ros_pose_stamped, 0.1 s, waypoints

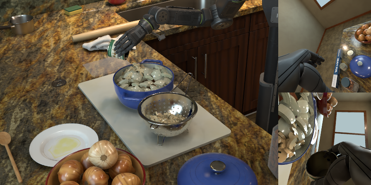R 177 -643 188, 13 -75 -64, 99 5 14, 60, tips 15 5 105, 18 78 106, 3 77 105, -11 76 102, -23 73 92. L 403 -81 600, 0 0 -100, -100 0 0, 81, tips 13 10 103, 18 -89 104, 3 -90 105, -11 -90 102, -24 -88 86. Camera 1559 -98 890, -81 -28 -52, -30 95 -5
right_pose: {position: {x: 0.1774, y: -0.6431, z: 0.1880}, orientation: {x: 0.644, y: 0.638, z: -0.240, w: 0.347}}
right_gripper: {position: 0.0597}
right_thumb: {thumb_x: 0.0151, thumb_y: 0.0051, thumb_z: 0.1048}
right_index: {index_x: 0.0176, index_y: 0.0775, index_z: 0.1057}
right_middle: {middle_x: 0.0029, middle_y: 0.0773, middle_z: 0.1050}
right_ring: {ring_x: -0.0111, ring_y: 0.0761, ring_z: 0.1018}
right_little: {little_x: -0.0234, little_y: 0.0726, little_z: 0.0922}
left_pose: {position: {x: 0.4025, y: -0.0815, z: 0.5995}, orientation: {x: 0.707, y: -0.707, z: -0.001, w: 0.000}}
left_gripper: {position: 0.0806}
left_thumb: {thumb_x: 0.0126, thumb_y: 0.0103, thumb_z: 0.1033}
left_index: {index_x: 0.0177, index_y: -0.0890, index_z: 0.1043}
left_middle: {middle_x: 0.0033, middle_y: -0.0895, middle_z: 0.1052}
left_ring: {ring_x: -0.0105, ring_y: -0.0901, ring_z: 0.1021}
left_little: {little_x: -0.0236, little_y: -0.0879, little_z: 0.0857}

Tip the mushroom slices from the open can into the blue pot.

right_pose: {position: {x: 0.1776, y: -0.6420, z: 0.1885}, orientation: {x: 0.637, y: 0.644, z: -0.235, w: 0.352}}
right_gripper: {position: 0.0455}
right_thumb: {thumb_x: 0.0154, thumb_y: 0.0381, thumb_z: 0.0987}
right_index: {index_x: 0.0174, index_y: 0.0617, index_z: 0.1057}
right_middle: {middle_x: 0.0030, middle_y: 0.0656, middle_z: 0.1040}
right_ring: {ring_x: -0.0107, ring_y: 0.0717, ring_z: 0.1019}
right_little: {little_x: -0.0234, little_y: 0.0736, little_z: 0.0922}
left_pose: {position: {x: 0.4026, y: -0.0819, z: 0.5995}, orientation: {x: 0.707, y: -0.707, z: -0.001, w: 0.001}}
